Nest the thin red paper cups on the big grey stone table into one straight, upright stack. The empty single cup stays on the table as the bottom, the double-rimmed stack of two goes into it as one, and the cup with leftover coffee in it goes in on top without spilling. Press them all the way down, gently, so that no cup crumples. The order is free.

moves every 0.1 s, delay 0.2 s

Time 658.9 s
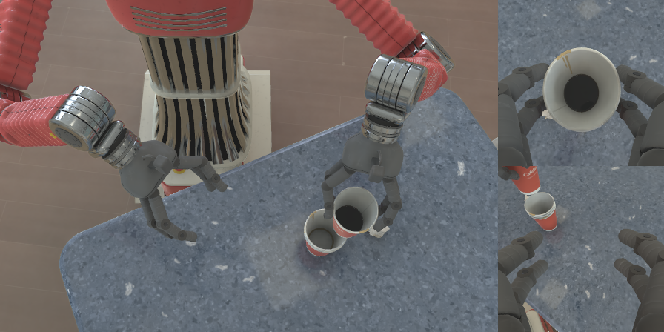C567 R486705314568563462452500412079t518452647i518548647m482547647r482452647e388717367 L549713315484580442404500527067t518543647i518460647m482463647r482538646e594722397

L489504502i500503499
L495503502
L499501501499501500500
hold
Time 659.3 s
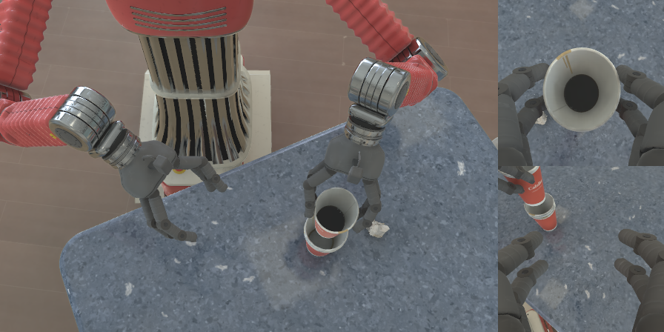C567 R486705314568563462452500412079t518452647i518548647m482547647r482452647e388717367 L544715316482580443405500530067t518543647i518460646m482464647r482538646e592724396

L500499501500500500500i500502500
hold
hold
L500500501
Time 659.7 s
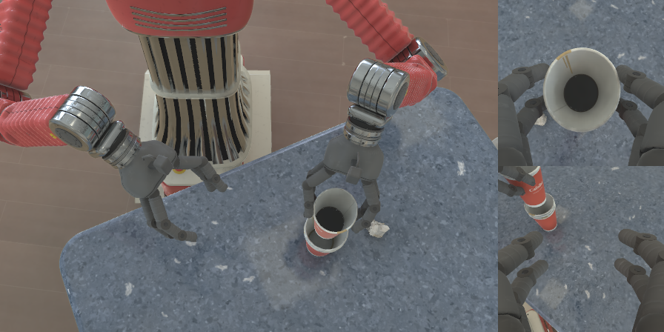C567 R486705314568563462452500412079t518452647i518548647m482547647r482452647e388717367 L544715316481580443405500531067t518543647i518460646m482464647r482538646e592724396

L500502501
L500506500
L500510500499500500500
L500514500
